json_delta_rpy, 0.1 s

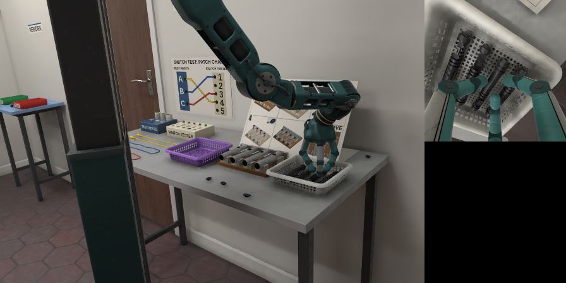R 480 108 38, 0 0 -100, 57 -82 0, 30, tips 0 -24 152, 20 12 152, -20 11 152. Base. Camera -9 -818 458, 17 94 -29, 98 -20 -8

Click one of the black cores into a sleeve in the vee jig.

{"arm": {"position": {"x": 0.1, "y": -0.5, "z": -3.8}, "grip": 0.28, "thumb": {"thumb_x": 0.0, "thumb_y": -6.7, "thumb_z": 0.7}, "index": {"index_x": 6.5, "index_y": 3.9, "index_z": 1.2}, "middle": {"middle_x": -6.9, "middle_y": 3.9, "middle_z": 1.2}}}
